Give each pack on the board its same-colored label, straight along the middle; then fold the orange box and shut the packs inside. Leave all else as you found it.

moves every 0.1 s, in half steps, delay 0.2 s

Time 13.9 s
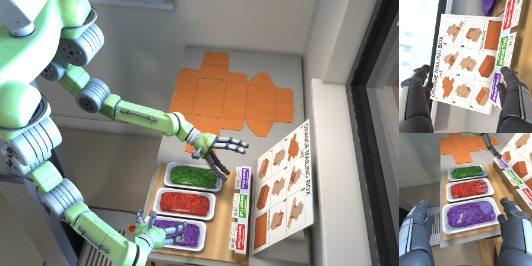C548 R469792412525562575595500469126t518426647i518574647m482574647r482426647e396762416 L529785468584537459458591496126t518574647i518426647m482426647r482574647e404752519

L484544562524484524500
L485534560520484520500
L485526554518484516500
L486518545515486513500
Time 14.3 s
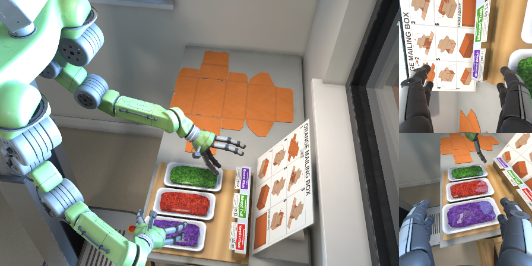C548 R469792412525562575595500469126t518426647i518574647m482574647r482426647e396762416 L526795481579556476443582507126t518574647i518426647m482426647r482574647e403748519

L489512537513488509500
L492508527509490507500
L494504517506494503500
hold
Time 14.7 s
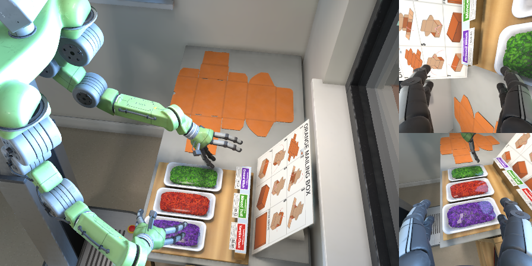C548 R469792412525562575595500469126t518426647i518574647m482574647r482426647e396762416 L524799489576564488437577509126t518574647i518426647m482426647r482574647e403747519

hold
hold
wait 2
L498498502
hold
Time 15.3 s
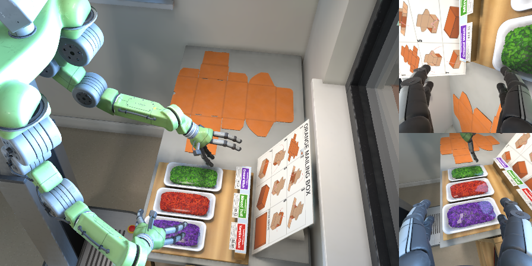C548 R469792412525562575595500469126t518426647i518574647m482574647r482426647e396762416 L523799490576564489436577509126t518574647i518426647m482426647r482574647e403747519

hold
L498498500
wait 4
R498528500502500500500t500502500i500498500m500498500r500502500 L498496500t500498500i500502500m500502500r500498500
R498552500t500505500i500495500m500495500r500505500e500514500 Lt500492500i500508500m500508500r500492500e500506500
R498544500t500505500e498510500 L506510499t500488500i500512500m500512500r500488500
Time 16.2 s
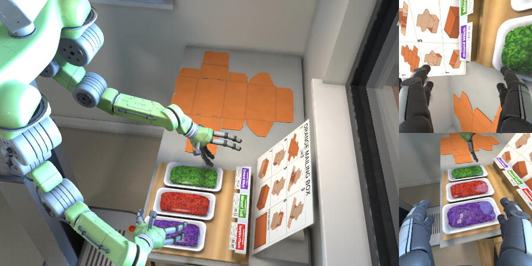C548 R469792412525562575595500469126t518426647i518574647m482574647r482426647e396762416 L523799490576564489436577509126t518574647i518426647m482426647r482574647e403747519

R498516500t500504500i500496500m500496500r500504500 L516528499t500489500i500511500m500511500r500489500
Rt500503500i500496500m500496500r500504500 L522538498t500492500i500511500m500511500r500489500
Rt500503500i500496500m500496500r500504500 L522534498t500494500i500511500m500511500r500489500
Rt500503500i500496500m500496500r500504500 L512522499t500495500i500511500m500511500r500489500
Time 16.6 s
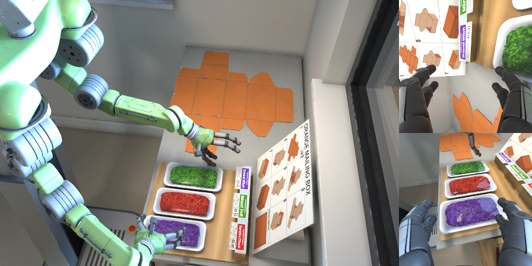C548 R469799412525561575595500469120t518432647i518568647m482568647r482432647e396764416 L525802490576564489436577509106t518561647i518439647m482439647r482561647e406750518

Rt500503500i500496500m500496500r500504500 Lt500495500i500511500m500511500r500489500
Rt500503500i500496500m500496500r500504500 Lt500493500i500511500m500511500r500489500
Rt500503500i500496500m500496500r500504500 Lt500492500i500511500m500511500r500489500
Rt500503500i500496500m500496500r500504500 Lt500491500i500511500m500511500r500489500
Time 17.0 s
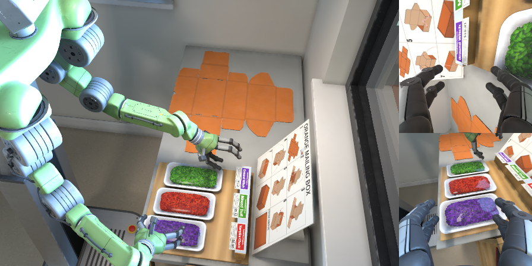C548 R469799412525561575595500469110t518436647i518562647m482562647r482438647e396764417 L528806490576564489436577509086t518554647i518452647m482452647r482547647e408751518

Rt500503500i500496500m500496500r500504500 Lt500491500i500512500m500512500r500488500
Rt500503500i500496500m500496500r500504500 Lt500491500i500512500m500512500r500488500
Rt500503500i500496500m500496500r500504500 Lt500491500i500512500m500512500r500488500
Rt500503500i500496500m500496500r500504500 Lt500489500i500513500m500513500r500487500
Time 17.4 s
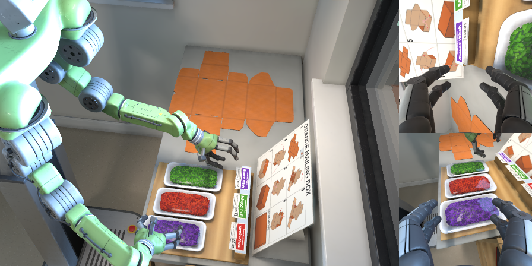C548 R469799412525561575595500469101t518440647i518558647m482558647r482442647e396764417 L528806490576564489436577509061t518543647i518466647m482466647r482534647e408751518

Rt500503500i500496500m500496500r500504500 Lt500488500i500512500m500512500r500488500
Rt500504500i500496500m500496500r500504500 Lt500487500i500506500m500506500r500494500
Rt500504500i500496500m500496500r500504500 Lt500487500i500504500m500504500r500496500
Rt500504500i500496500m500496500r500504500 Lt500495498i500509497m500509497r500491497
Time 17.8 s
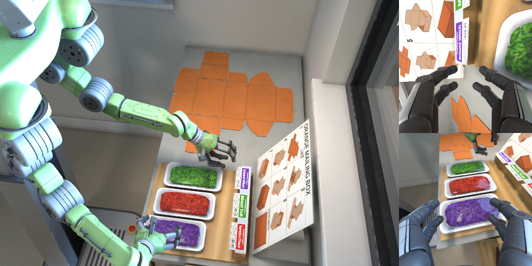C548 R469799412525561575595500469093t518444647i518553647m482553647r482447647e396764417 L528806490576564489436577509033t518529647i518480647m482480647r482520647e408751518

Rt500503500i500496500m500496500r500504500 Lt500498500i500502500m500502500r500499500
Rt500503500i500496500m500496500r500504500 Lt500497499i500503499m500503499r500497499
Rt500503500i500495500m500496500r500504500 Lt500488497i500512495m500512495r500487495
Rt500504500i500495500m500496500r500504500 Lt500498500i500497500m500497500r500502500
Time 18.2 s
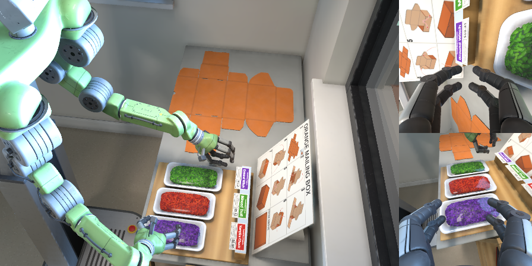C548 R469799412525561575595500469085t518448647i518549647m482549647r482451647e396764417 L528806490576564489436577509019t518521646i518486646m482486646r482514646e408751518

Rt500504500i500495500m500495500r500505500 Lt500501502
Rt500504500i500495500m500495500r500505500 Lt500504502r500509503
Rt500503500i500495500m500495500r500505500
Rt500504500i500495500m500495500r500505500 Li500499501m500499501
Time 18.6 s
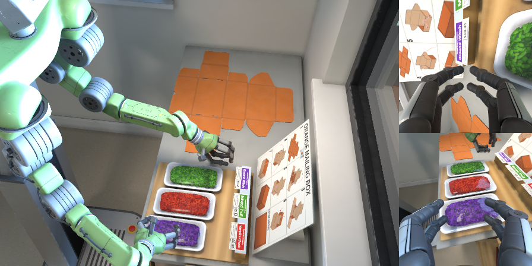C548 R469799412525561575595500469074t518453647i518543647m482543647r482457647e396764417 L528806490576564489436577509016t518517647i518485646m482485646r482514646e408751518

Rt500504500i500495500m500495500r500505500
Rt500504500i500495500m500495500r500505500
Rt500505500i500495500m500495500r500505500
Rt500505500i500495500m500495500r500505500
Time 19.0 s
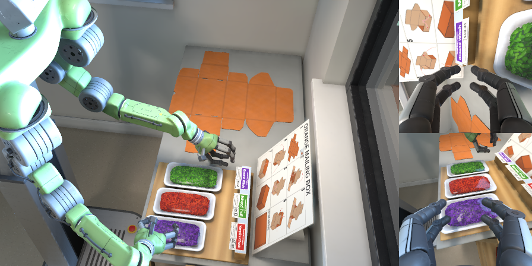C548 R469799412525561575595500469063t518458647i518537647m482538647r482462647e396764417 L528806490576564489436577509018t518517647i518483647m482483647r482517647e408751518

Rt500505500i500495500m500495500r500505500
Rt500505500i500495500m500495500r500505500
Rt500505500i500494500m500495500r500505500
Rt500505500i500494500m500494500r500506500
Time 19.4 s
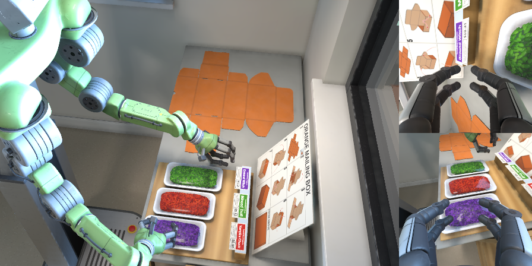C548 R469799412525561575595500469052t518464647i518532647m482532647r482468647e396764417 L528806490576564489436577509018t518517647i518483647m482483647r482517647e408751518

Rt500506500i500494500m500494500r500506500
Rt500506500i500494500m500494500r500506500
Rt500506500i500494500m500494500r500506500
Rt500506500i500494500m500494500r500506500
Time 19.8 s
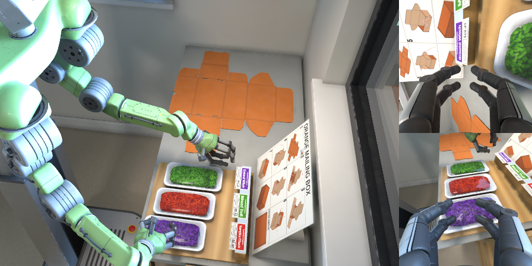C548 R469799412525561575595500469038t518471647i518525647m482525647r482475647e396764417 L528806490576564489436577509018t518517647i518483647m482483647r482517647e408751518

Rt500506500i500494500m500494500r500506500
Rt500506500i500494500m500494500r500506500
Rt500506500i500494500m500494500r500506500
Rt500506500i500494500m500494500r500506500
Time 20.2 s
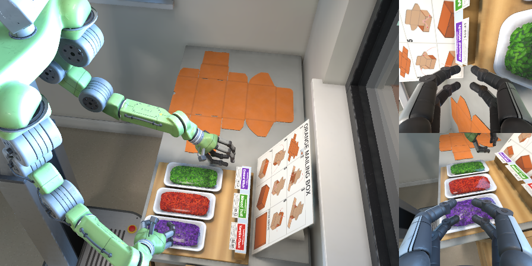C548 R469799412525561575595500469023t518479647i518518647m482519647r482481647e396764417 L528806490576564489436577509018t518517647i518483647m482483647r482517647e408751518

Rt500506500i500494500m500494500r500506500
Rt500506500i500494500m500494500r500506500
Rt500506500i500494500m500494500r500506500
Rt500506500i500494500m500494500r500506500
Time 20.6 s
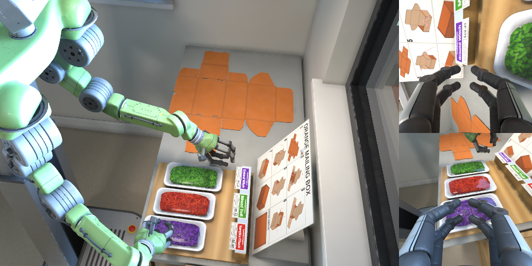C548 R469799412525561575595500469009t518486647i518511647m482512647r482488647e396764417 L528806490576564489436577509018t518517647i518483647m482483647r482517647e408751518

Rt500506500m500495500r500505500
Rt500502499i500497499m500497499r500503499 L500500500
Rt500509496i500487494m500486494r500514494e500498500 L502504500e502516500
Rt500505498i500493497m500492497r500508497 L502506500
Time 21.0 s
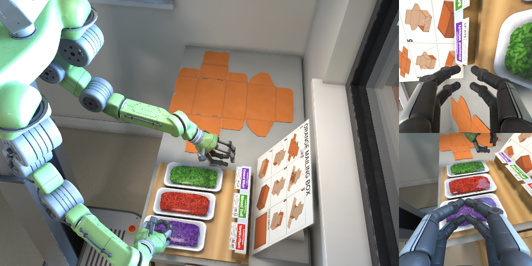C548 R469799412525561575595500469000t518493647i518506648m482507648r482493648e396764417 L528806490576564489436577509018t518517647i518483647m482483647r482517647e408751518

L502506498
Ri500494497m500493497r500507497 L502504498
Rt500504498i500494497 L502506496
Rm500493497r500506497
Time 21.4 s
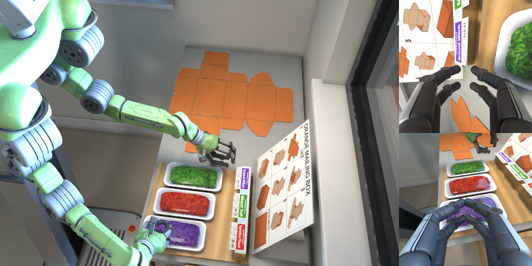C548 R469799412525561575595500469000t518493647i518505647m482506648r482494648e396764417 L529808489576564489436577509018t518517647i518483647m482483647r482517647e409753518

Rm500494497 L498498496
Rt500503498i500494497
Ri500495497 L496494498
Rr500506497 L496492500
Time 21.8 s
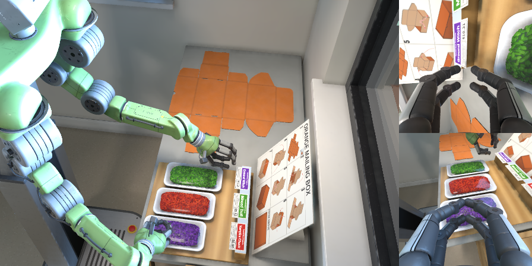C548 R469799412525561575595500469000t518493647i518505647m482506647r482494647e396764417 L529808488576564489436577509018t518517647i518483647m482483647r482517647e409754517

Ri500495498 L496492498500502500500
hold
Ri500495498m500495497
Rr500505497 L498498502
